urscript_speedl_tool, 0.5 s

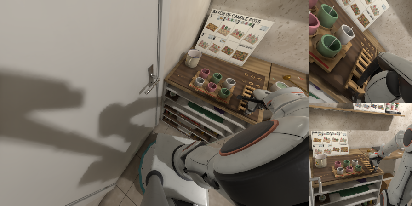R 549 541 282, 20 98 -7, 57 -6 82, 9, tips 21 45 177, 22 87 178, 9 62 105, -14 57 94, -30 55 84. Camera 578, 0 86 52, 100 0 0

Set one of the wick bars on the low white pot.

speedl(in_tool([0.000, 0.000, 0.000, 0.00, 0.00, 0.00]), a=5)
rq_move(255)
set_thumb([0.001, 0.016, -0.002])
set_index([0.003, -0.013, -0.002])
set_middle([0.000, 0.000, -0.003])
set_ring([0.000, 0.001, -0.003])
set_little([0.000, 0.000, 0.000])
